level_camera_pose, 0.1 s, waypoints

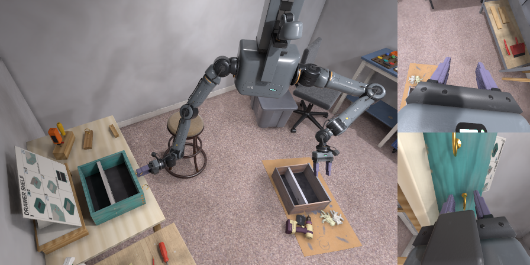R -294 1268 853, -87 0 -49, 12 -97 -22, 47. L 739 1105 776, 7 77 -64, -99 0 -11, 60. Base. Camera 2222, 4 72 69, 100 -5 0
R427817463413500451512403478047 L685776444507577436401500489060 B500500500

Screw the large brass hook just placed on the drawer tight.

R426817463413500451524413457047 L684776444507577436401500489060
